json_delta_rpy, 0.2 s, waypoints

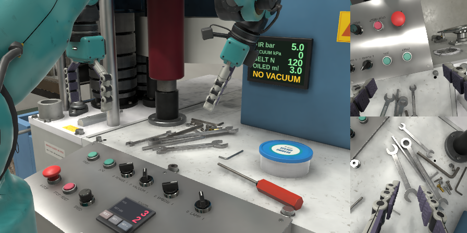R 684 32 130, -10 40 -91, 93 37 7, 36. L 453 219 128, 0 0 -100, 0 100 0, 116. Camera -18 -488 354, 70 65 -29, 68 -74 -1

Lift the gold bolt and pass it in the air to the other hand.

{"right": {"position": {"x": 35.8, "y": 22.2, "z": -8.5}, "rotation": {"roll": 2.7, "pitch": 3.1, "yaw": -10.4}}, "left": {"position": {"x": 0.1, "y": -0.2, "z": -0.1}, "rotation": {"roll": -0.1, "pitch": 0.0, "yaw": 0.0}}}
